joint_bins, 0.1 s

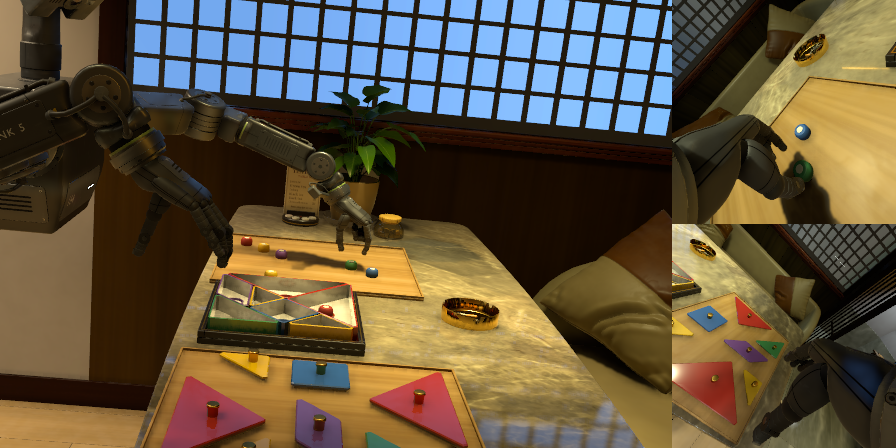R joints -65 73 93 124 88 -81 17, 365 -441 263, 0 0 -100, 100 0 0, 81, tips 13 -10 103, 18 89 104, 3 90 105, -11 90 102, -24 88 86. L joints 91 58 -111 66 108 -35 -14, 626 419 56, 0 0 -100, -97 24 0, 26, tips 13 -13 105, 13 -66 106, 5 -36 63, -8 -34 55, -18 -33 50. Torso joints 622. Base. Camera 504 -1380 539, 4 97 -23, 99 -2 10

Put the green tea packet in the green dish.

128 128 128 128 128 128 128 255 128 128 128 128 128 128 128 128 128 128 128 128 128 128 128 127 127 129 126 129 128 127 82 128 128 128 128 128 128 128 128 128 128 128 128 128 128 128 128 128 128 128
